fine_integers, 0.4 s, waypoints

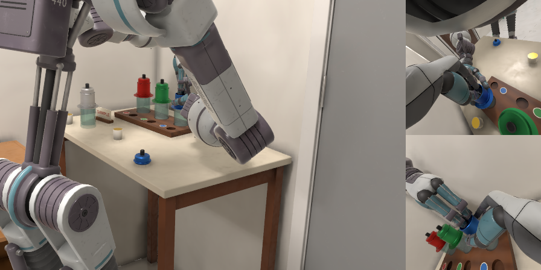R 797 210 113, 33 91 -25, 94 -35 -1, 30, tips 22 22 153, 23 89 155, 9 56 79. L 800 219 157, 0 0 -100, 66 75 0, 2, tips 21 -47 153, 33 -71 154, 9 -68 154. Base. Camera -803 -813 581, 82 48 -30, 51 -86 4
79706,20973,11302,-16798,-11661,-12976,3019,2187,2179,15329,2274,8924,15471,853,5553,7906,80041,21929,15688,11036,29403,-74,163,2142,-4718,15260,3332,-7065,15411,922,-6776,15376,0,0,0

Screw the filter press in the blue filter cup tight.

79735,21060,11042,-16822,-11707,-12960,1479,2032,3596,15126,2389,7512,15149,856,5477,7964,80035,22002,15557,11198,29473,59,0,2243,-5868,14891,3210,-6426,15234,885,-6278,15154,-6,-13,-1
